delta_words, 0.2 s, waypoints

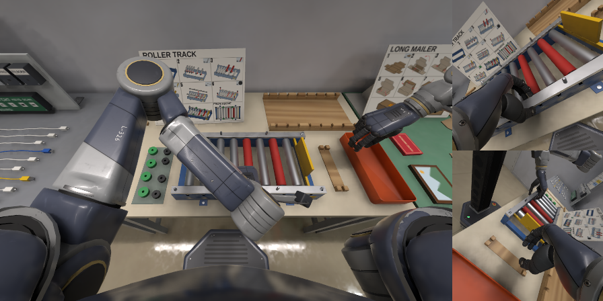R 431 408 292, 0 100 0, -98 0 -18, 26, tips 15 26 125, 24 67 125, 6 68 125, -10 41 66, -21 40 59. L 67 481 177, 2 100 1, 3 1 -100, 21, tips 15 -28 125, 24 -63 125, 6 -64 125, -10 -43 56, -22 -41 51. Base. Head 0 56. Camera 559, 0 83 56, 100 0 0

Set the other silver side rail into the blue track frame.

R right 0t500500500r500500500l500500498 L up 8 tipaway 0 open 4t500502499i500496500m500496499r500501500l501501501 B500499500 E500500
